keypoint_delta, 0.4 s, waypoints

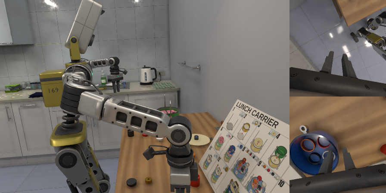R 72 416 474, 0 100 0, 15 0 99, 26. L -219 298 1442, 0 100 0, -60 0 -80, 23. Base. Camera 481, -1 24 97, 100 6 0

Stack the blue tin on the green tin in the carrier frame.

R500511500504500525496500475 L500500500
